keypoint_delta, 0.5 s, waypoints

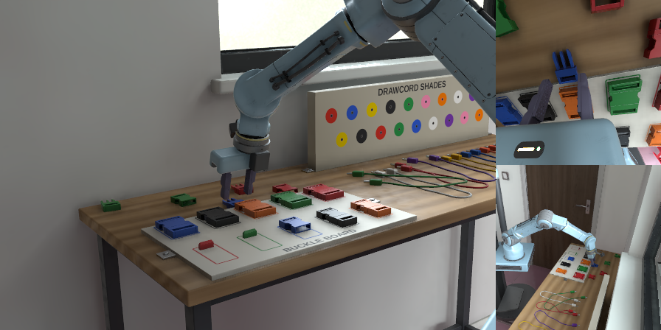R -14 322 1121, -14 97 22, 84 0 54, 41. Base. Camera 1160, -1 24 97, 100 3 0

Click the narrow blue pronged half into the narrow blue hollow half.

R497521499501500499501500499 B500500500
